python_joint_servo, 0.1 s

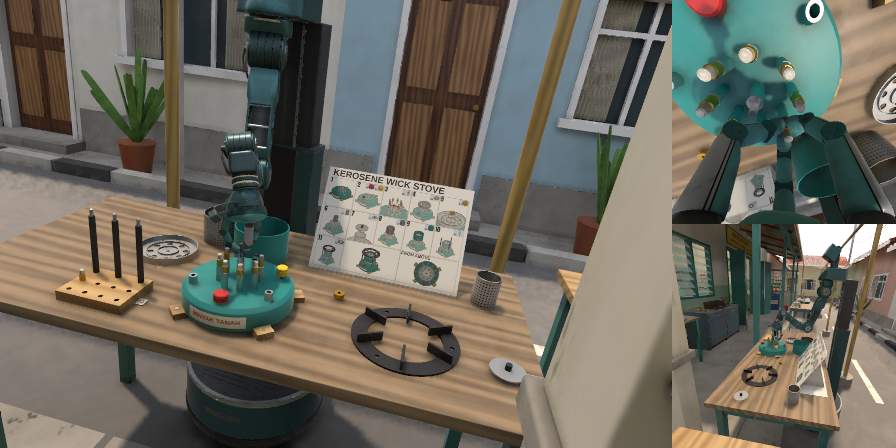R joints -19 13 112 13 -96 160, 433 142 121, -10 -9 -99, -71 -69 13, 4, tips 0 -7 150, 10 6 151, -11 6 151. Torso joints 704. Base. Camera 1309 621 595, -89 -26 -36, -32 94 12
arm.servo_j([-0.338, 0.231, 1.963, 0.230, -1.672, 2.793])
arm.gripper.move(0.004)
arm.move_thumb(0.000, -0.007, 0.150)
arm.move_index(0.010, 0.006, 0.151)
arm.move_middle(-0.011, 0.006, 0.151)
torso.move(0.704)
base.move(0.000, 0.000, 0.000)

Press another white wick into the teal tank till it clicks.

arm.servo_j([-0.338, 0.215, 1.935, 0.229, -1.629, 2.783])
arm.gripper.move(0.054)
arm.move_thumb(-0.001, 0.026, 0.123)
arm.move_index(-0.036, -0.017, 0.095)
arm.move_middle(0.036, -0.019, 0.086)
